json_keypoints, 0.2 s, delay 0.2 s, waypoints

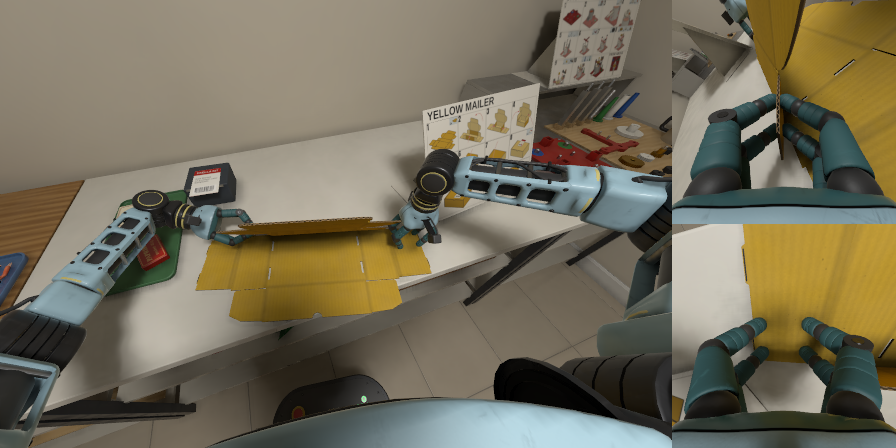R 439 -266 18, 3 0 -100, 4 100 0, 35, tips 19 -25 131, 19 26 131, -19 26 131, -19 -26 131. L 512 136 46, -20 -92 -35, -72 38 -58, 0, tips 19 1 129, 19 -12 129, -19 -10 128, -19 3 129. Base. Head -10 50. Camera 128 -14 502, 63 -12 -77, -18 -98 0
{"right": {"points": [434.7, -265.9, 137.9, 437.6, -293.7, 18.0, 439.7, -238.7, 17.9], "thumb": [18.6, -25.3, 130.7], "index": [18.6, 25.9, 130.6], "middle": [-18.6, 25.6, 131.2], "ring": [-18.6, -25.8, 131.0]}, "left": {"points": [536.2, 245.7, 87.9, 504.6, 139.7, 40.4, 519.0, 132.1, 52.0], "thumb": [18.8, 1.4, 128.5], "index": [18.6, -11.9, 129.2], "middle": [-18.6, -9.5, 127.8], "ring": [-18.6, 3.3, 128.5]}, "base": [0.0, 0.0, 0.000], "head": [-0.182, 0.878]}

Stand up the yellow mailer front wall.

{"right": {"points": [434.0, -266.1, 133.8, 437.4, -294.9, 14.0, 439.0, -237.9, 13.9], "thumb": [18.5, -26.8, 131.1], "index": [18.6, 25.8, 131.3], "middle": [-18.6, 26.5, 131.1], "ring": [-18.6, -26.1, 131.1]}, "left": {"points": [537.4, 255.4, 72.7, 511.3, 141.6, 43.4, 529.8, 137.3, 50.6], "thumb": [18.7, -8.2, 123.4], "index": [18.6, 15.6, 112.0], "middle": [-18.6, 5.3, 121.6], "ring": [-18.6, -29.9, 98.4]}, "base": [0.1, 0.0, -0.001], "head": [-0.175, 0.879]}
